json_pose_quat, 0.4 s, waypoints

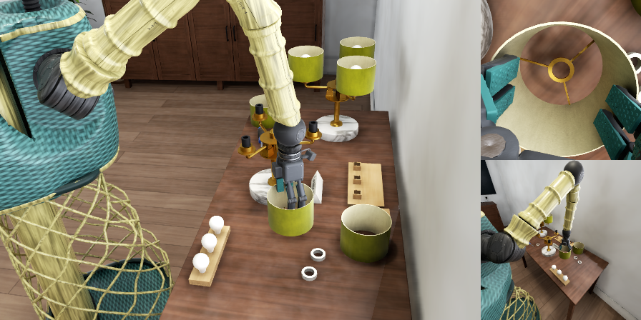R 558 -475 126, 0 0 -100, -25 -97 0, 97. Base. Camera 0 -1370 937, 35 77 -53, 89 -46 -7
{"arm": {"position": [0.558, -0.475, 0.126], "rotation": [0.002, -0.992, 0.124, 0.001], "gripper": 0.097}, "base": [0.000, 0.000, 0.000]}

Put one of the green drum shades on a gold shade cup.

{"arm": {"position": [0.557, -0.469, 0.143], "rotation": [0.001, -0.992, 0.124, 0.001], "gripper": 0.099}}
